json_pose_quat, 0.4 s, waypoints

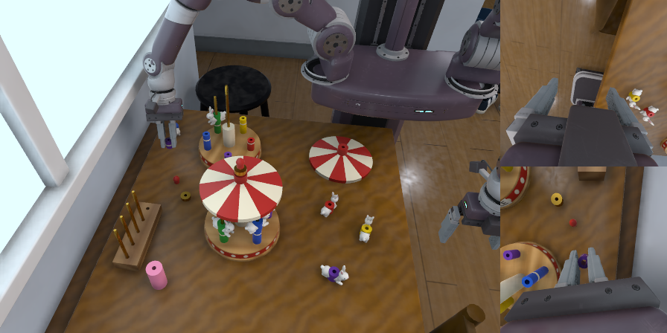R 236 -603 84, 34 7 -94, 23 -97 1, 19. L 466 144 127, 0 0 -100, 0 -100 0, 94. Base. Camera 982 -248 829, -67 -11 -73, -16 99 0
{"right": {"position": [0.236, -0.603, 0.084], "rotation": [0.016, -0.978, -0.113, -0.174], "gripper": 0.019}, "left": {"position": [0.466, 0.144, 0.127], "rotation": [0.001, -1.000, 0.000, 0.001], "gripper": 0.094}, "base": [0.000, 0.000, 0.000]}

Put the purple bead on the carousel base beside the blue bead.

{"right": {"position": [0.232, -0.507, 0.116], "rotation": [0.072, -0.896, -0.409, -0.160], "gripper": 0.001}, "left": {"position": [0.467, 0.144, 0.127]}}
